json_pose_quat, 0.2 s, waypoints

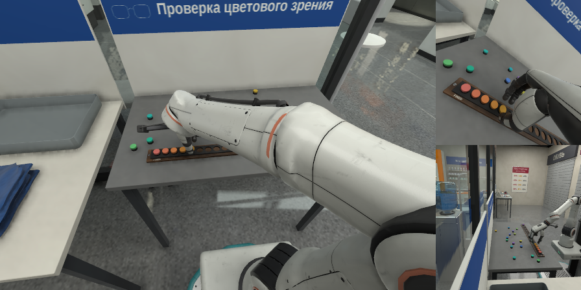R 506 193 53, 5 -1 -100, 100 -4 5, 34, tips 21 39 177, 34 94 178, 9 94 178, -14 57 87, -31 56 80. Base. Camera 19 148 564, 67 -8 -73, -11 -99 0
{"arm": {"position": [0.506, 0.193, 0.053], "rotation": [0.020, 0.721, 0.692, 0.014], "gripper": 0.034, "thumb": [0.021, 0.039, 0.177], "index": [0.034, 0.094, 0.178], "middle": [0.009, 0.094, 0.178], "ring": [-0.014, 0.057, 0.087], "little": [-0.031, 0.056, 0.080]}, "base": [0.000, 0.000, 0.000]}

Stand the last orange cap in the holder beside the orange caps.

{"arm": {"position": [0.530, 0.172, 0.079], "rotation": [0.015, 0.745, 0.667, 0.019], "thumb": [0.022, 0.039, 0.177], "ring": [-0.014, 0.058, 0.092], "little": [-0.031, 0.056, 0.082]}}
